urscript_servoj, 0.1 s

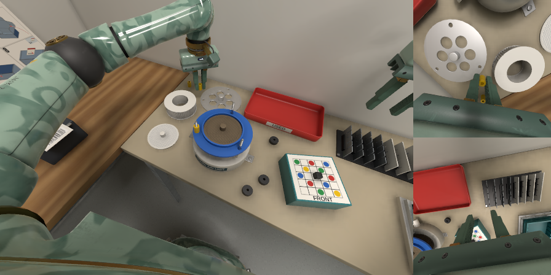R joints 136 48 -113 92 -104 108 11, 561 -284 167, 0 1 -100, -9 -100 -1, 37. L joints 99 27 -77 72 123 -122 -61, 633 179 65, -1 0 -100, -54 84 0, 14. Torso joints 187. Base. Head 17 56. Camera 205 21 407, 54 17 -83, 30 -95 0
servoj([2.3654, 0.8312, -1.9649, 1.6125, -1.8224, 1.8794, 0.1984]) # right
rq_move(169) # right
servoj([1.7351, 0.4650, -1.3380, 1.2522, 2.1547, -2.1254, -1.0703]) # left
rq_move(223) # left
set_torso([0.187])
set_base([0.000, 0.000, 0.0000])
set_head([0.3022, 0.9721])

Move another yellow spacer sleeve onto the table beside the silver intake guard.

servoj([2.3651, 0.8311, -1.9653, 1.6117, -1.8221, 1.8796, 0.1975]) # right
servoj([1.6913, 0.4513, -1.3197, 1.1068, 2.0508, -2.0539, -1.0941]) # left
rq_move(241) # left
